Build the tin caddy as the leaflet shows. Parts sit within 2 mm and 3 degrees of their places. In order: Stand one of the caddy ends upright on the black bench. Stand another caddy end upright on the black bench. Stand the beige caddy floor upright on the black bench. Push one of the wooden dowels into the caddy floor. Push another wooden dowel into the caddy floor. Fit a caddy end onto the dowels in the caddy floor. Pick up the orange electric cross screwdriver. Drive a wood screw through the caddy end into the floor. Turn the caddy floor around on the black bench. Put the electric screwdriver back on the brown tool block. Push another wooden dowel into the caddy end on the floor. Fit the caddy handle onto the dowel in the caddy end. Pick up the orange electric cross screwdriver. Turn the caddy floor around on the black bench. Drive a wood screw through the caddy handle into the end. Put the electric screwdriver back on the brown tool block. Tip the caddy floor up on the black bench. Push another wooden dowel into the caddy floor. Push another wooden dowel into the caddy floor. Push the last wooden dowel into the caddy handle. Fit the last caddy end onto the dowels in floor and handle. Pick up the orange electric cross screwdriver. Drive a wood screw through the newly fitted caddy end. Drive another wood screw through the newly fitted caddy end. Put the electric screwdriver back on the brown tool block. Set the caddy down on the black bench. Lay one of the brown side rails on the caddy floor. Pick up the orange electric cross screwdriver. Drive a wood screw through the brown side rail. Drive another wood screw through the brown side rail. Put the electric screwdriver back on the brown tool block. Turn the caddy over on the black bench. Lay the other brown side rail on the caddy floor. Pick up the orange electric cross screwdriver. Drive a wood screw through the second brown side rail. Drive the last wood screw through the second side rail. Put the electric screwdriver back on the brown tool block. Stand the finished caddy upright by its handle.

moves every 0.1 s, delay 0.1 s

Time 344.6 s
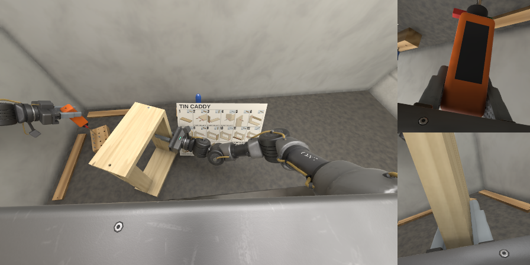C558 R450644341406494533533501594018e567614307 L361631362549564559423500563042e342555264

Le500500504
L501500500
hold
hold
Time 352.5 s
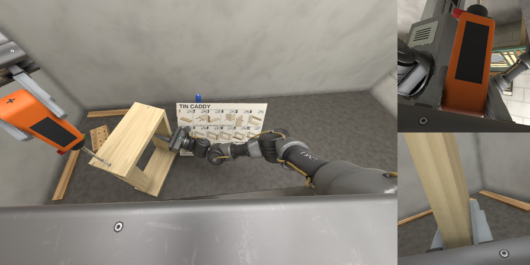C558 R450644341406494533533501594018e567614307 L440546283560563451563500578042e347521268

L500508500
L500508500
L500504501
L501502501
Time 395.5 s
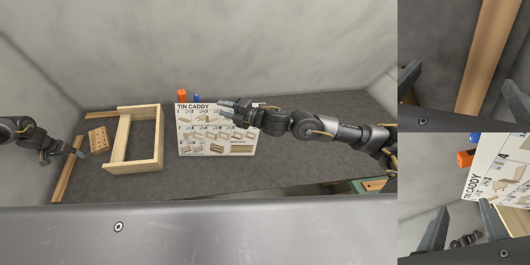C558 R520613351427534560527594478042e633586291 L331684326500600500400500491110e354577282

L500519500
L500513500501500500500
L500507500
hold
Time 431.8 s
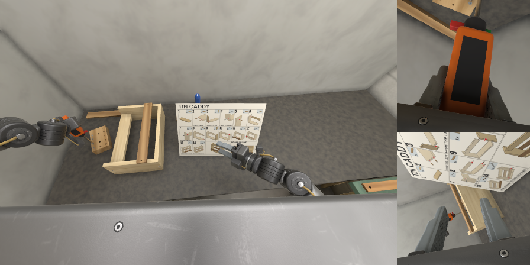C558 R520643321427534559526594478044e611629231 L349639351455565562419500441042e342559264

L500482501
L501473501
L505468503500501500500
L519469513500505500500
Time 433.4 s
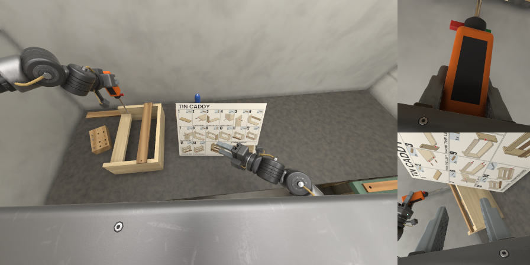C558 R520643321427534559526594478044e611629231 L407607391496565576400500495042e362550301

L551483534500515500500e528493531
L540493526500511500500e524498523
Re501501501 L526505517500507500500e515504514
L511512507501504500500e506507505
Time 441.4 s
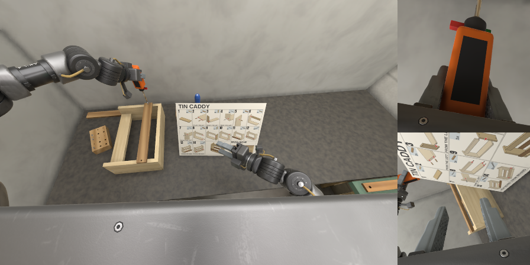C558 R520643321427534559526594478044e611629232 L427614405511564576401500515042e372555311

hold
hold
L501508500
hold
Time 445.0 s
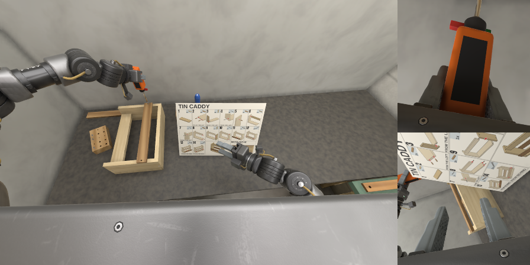C558 R520643321427534559526594478044e611629232 L427615405511564576401500514042e372557312

L501512500
hold
L501512500
hold
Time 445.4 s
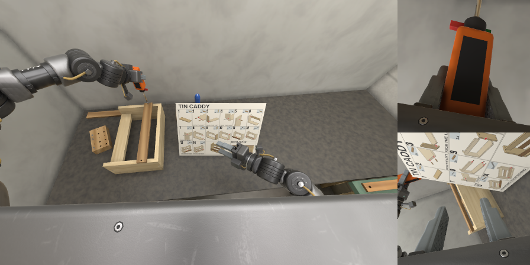C558 R520643321427534559526594478044e611629232 L427616405511564576401500514042e372557312

L500513501
hold
hold
L501513500
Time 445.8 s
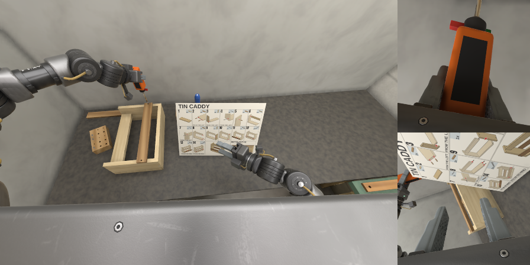C558 R520643321427534559526594479044e611629232 L427616405511564576401500514042e372557312

hold
hold
hold
hold
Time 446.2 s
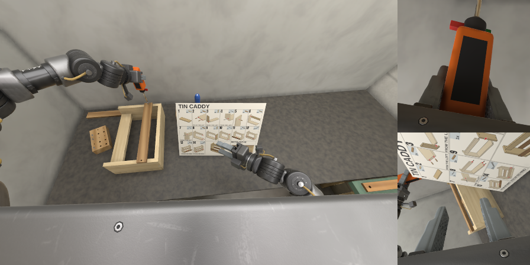C558 R520643321427534559526594478044e611629232 L427616405511564576401500514042e372557312

hold
hold
hold
hold
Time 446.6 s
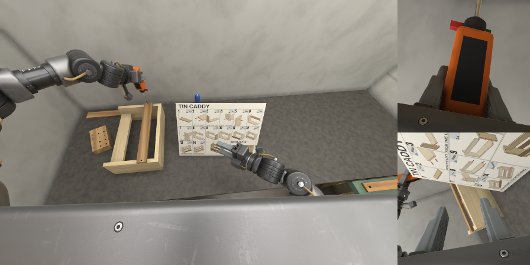C558 R520643321427534559526594478044e611629232 L427616405511564576401500514042e372557312

L500512500
L500513500
hold
hold
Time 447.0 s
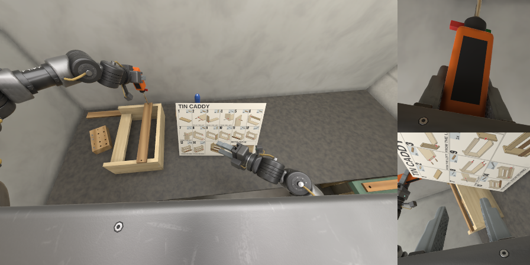C558 R520643321427534559526594479044e611629232 L427616405511564576401500514042e372557312

L501513501
hold
hold
hold
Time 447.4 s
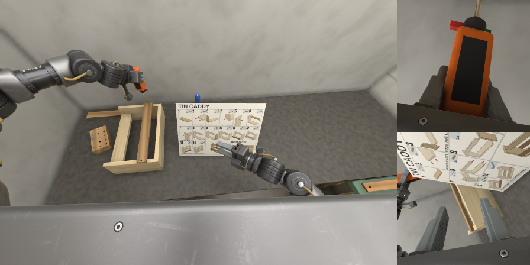C558 R520643321427534559526594478044e611629232 L427616405510564576401500514042e373557312

L500513500
hold
hold
L501514501
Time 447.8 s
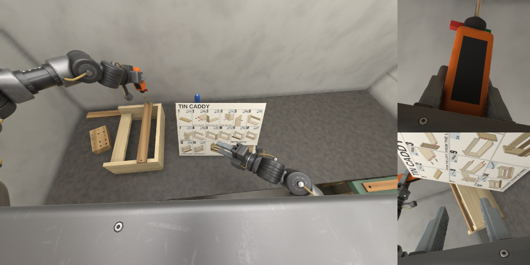C558 R520643321427534559526594478044e611629232 L427616405511564576401500514042e372558312

hold
hold
L500514500e501501500
Le499502499
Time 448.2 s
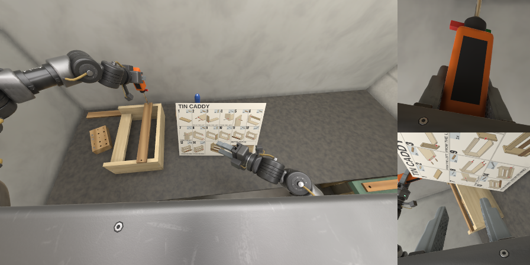C558 R520643321427534559526594479044e611629232 L427617405510564576401500514042e373557312

hold
L501514501
hold
hold
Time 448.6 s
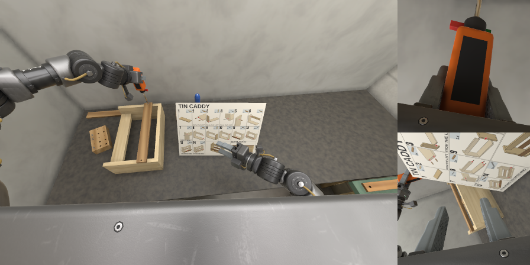C558 R520642321427534559526594479044e611629232 L427617405510564576401500514042e373557312

L500514500
hold
hold
L501515501
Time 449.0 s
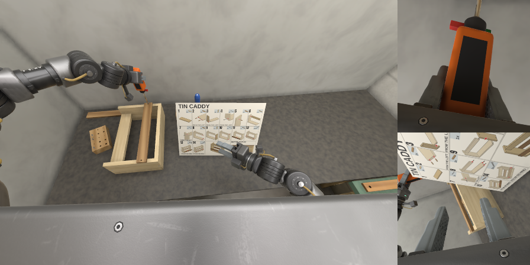C558 R520642321427534559526594479044e611629232 L427617405510563577401500514042e373557312

hold
hold
hold
hold
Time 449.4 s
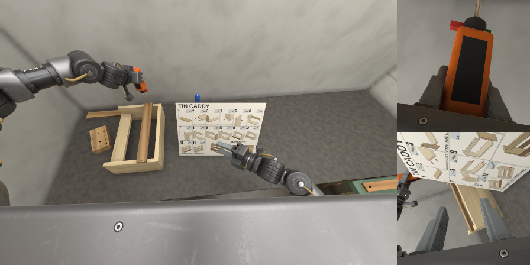C558 R520642321427534559526594479044e611629232 L427617405510564576401499514042e373557312

L500515500
hold
hold
L501515501
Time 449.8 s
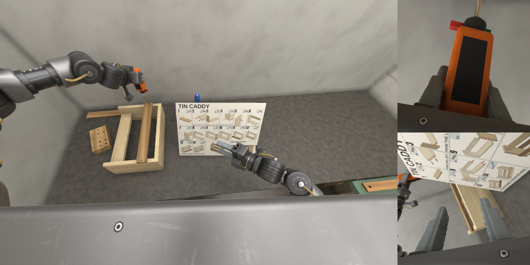C558 R520642321427534559526594479044e611629232 L427617405510563577401500514042e373557312

hold
L501515501
hold
L500515501
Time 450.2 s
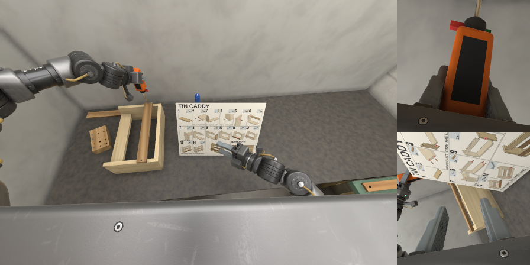C558 R520642321427534559526594479044e611629232 L427617405510564576401500513042e373557312

hold
L500516500
hold
hold
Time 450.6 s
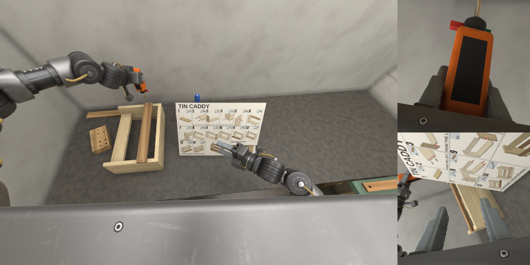C558 R520642321427534559526594479044e611629232 L427617405510563577401500513042e373557312

hold
L501515501
hold
hold
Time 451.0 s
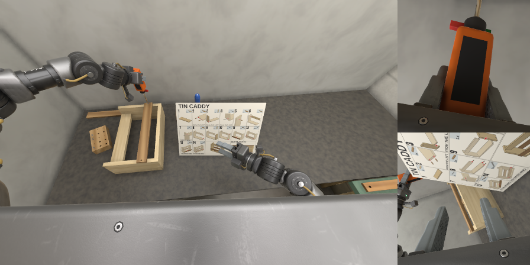C558 R520642321427534559526594479044e611629232 L427617405510564577401500513042e373557312

hold
hold
hold
hold
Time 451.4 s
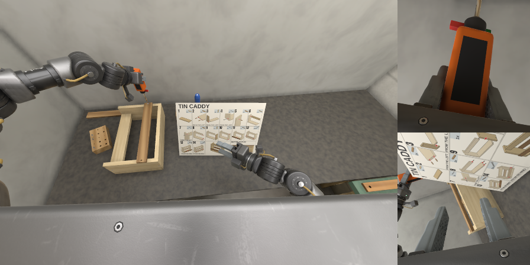C558 R520642321427534559526594479044e611629232 L427618405510564576401500513042e373557312

hold
hold
hold
hold
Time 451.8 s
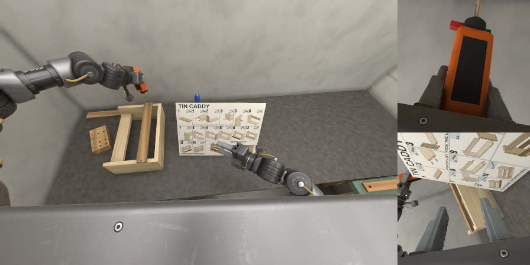C558 R520642321427534559526594479044e611629232 L427618405510564576401500513042e373557312

hold
hold
L501515501
hold
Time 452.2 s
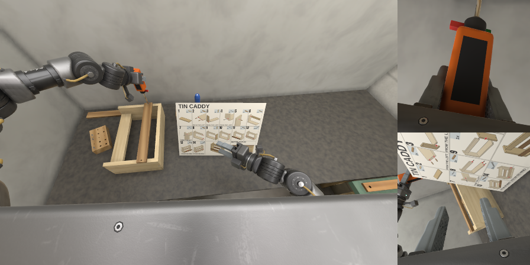C558 R520642321427534559526594479044e611629232 L427618405510564576401500513042e373557312

hold
hold
hold
hold
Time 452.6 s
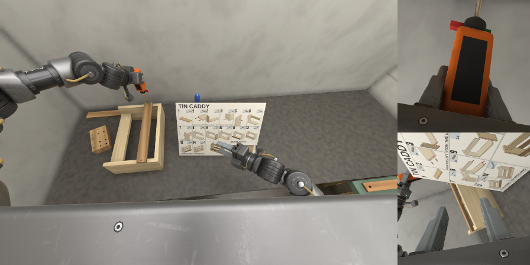C558 R520642321427534559526594479044e611629232 L427618405510564576401500513042e373557312

hold
hold
hold
hold
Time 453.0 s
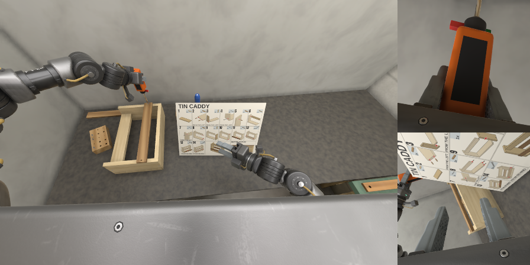C558 R520642321427534559526594479044e611629232 L427618405510564576401500513042e373557312

hold
hold
hold
hold
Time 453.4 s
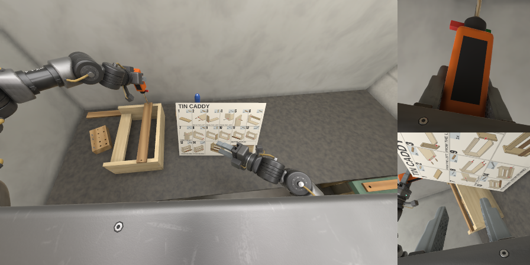C558 R520642321427534559526594479044e611629232 L427618405510564576401500513042e373558312

hold
hold
hold
hold
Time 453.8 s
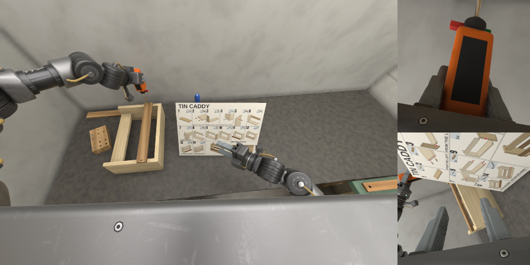C558 R520642321427534559526594479044e611629232 L427618405510564576401500513042e373558312

hold
hold
hold
hold
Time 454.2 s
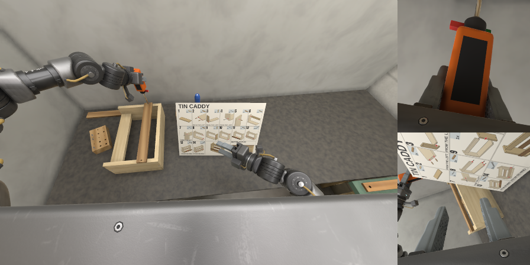C558 R520642321427534559526594479044e611629232 L427618405510564576401500513042e373558312

hold
hold
hold
hold
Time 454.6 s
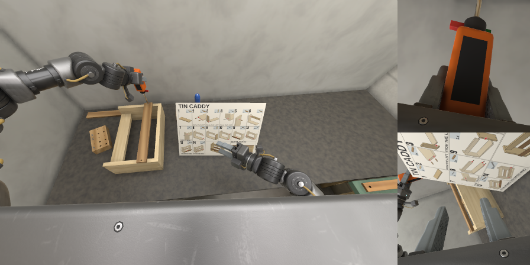C558 R520642321427534559526594479044e611629232 L427618405510564576401500513042e373558312

hold
hold
hold
hold
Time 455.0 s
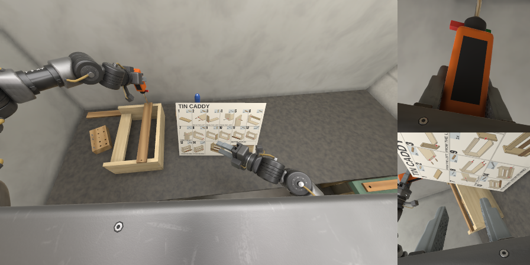C558 R520642321427534559526594479044e611629232 L427618405510564576401500513042e373558312

hold
hold
hold
hold
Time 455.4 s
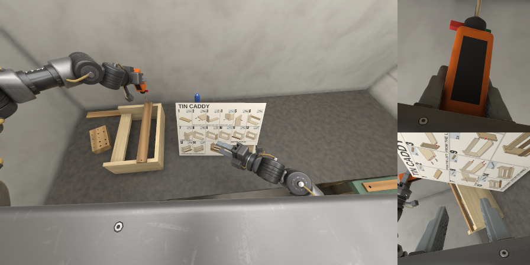C558 R520642321427534559526594479044e611629232 L427618405510564576401500513042e373558312

hold
hold
hold
hold
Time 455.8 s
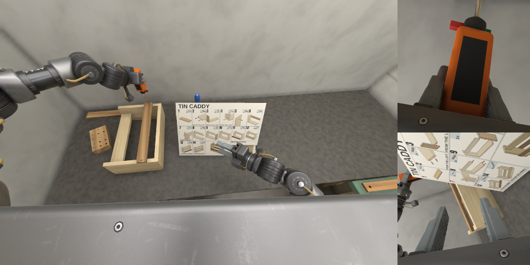C558 R520642321427534559526594479044e611629232 L427618405510564576401500513042e373558312

L501514500
hold
hold
L500515500
hold
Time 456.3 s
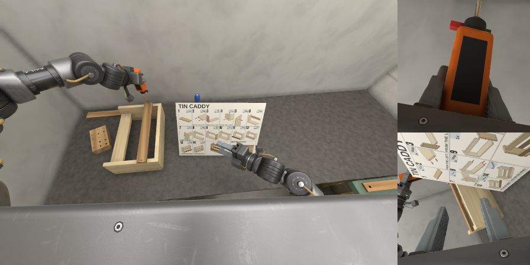C558 R520642321427534559526594479044e611629232 L427618405510564576401500513042e373558312

L501516501
L501516501
hold
hold
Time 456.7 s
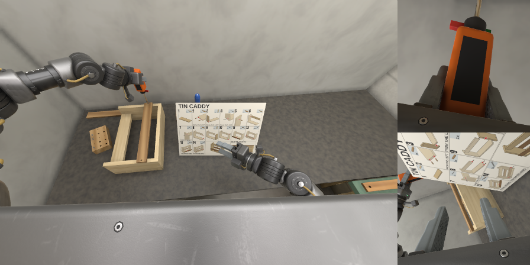C558 R520642321427534559526594479044e611629232 L427618405510564576401500513042e373558312

L501517501
hold
L501517500
hold
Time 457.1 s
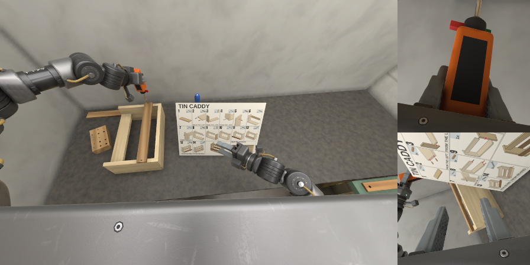C558 R520642321427534559526594479044e611629232 L427618405510564577401500513042e373558313

hold
hold
L501518501
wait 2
L501519501
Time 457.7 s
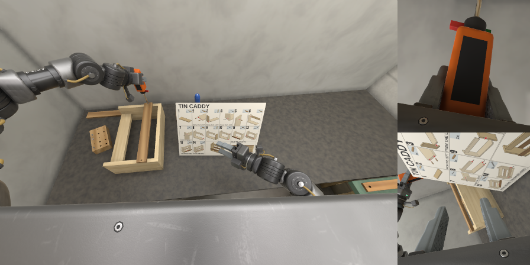C558 R520642321427534559526594479044e611629233 L427618405509563577401500513042e373558313

hold
hold
hold
L501520501
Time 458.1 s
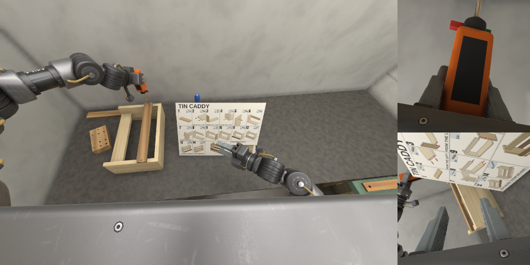C558 R520642321427534559526594479044e610629233 L427618405509563577401500512042e373558313

hold
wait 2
L501515501
L501510501
L501500501
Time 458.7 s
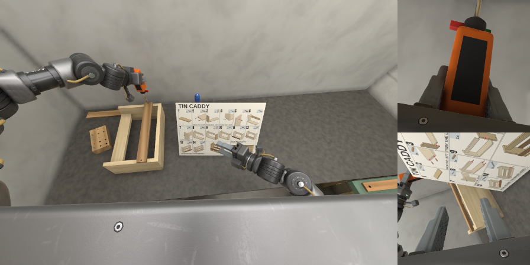C558 R520642321427534559526594478044e611629232 L427618405510564576401500513042e373558312

L499490499
L491482494499499499500
L479478487500494500500e487483490
L463485476500489500500
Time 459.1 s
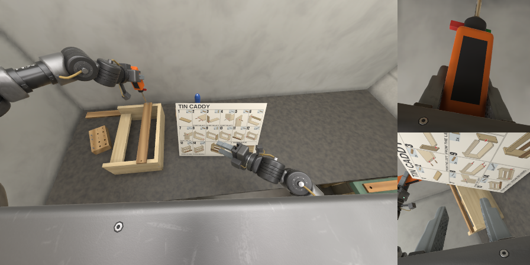C558 R521643321427534559526594478044e611629231 L424613402509565576401501512042e370554308

L448496468500486500500
L440505465500484500500
L439511466500483500500
L440513465500483500500e475502466
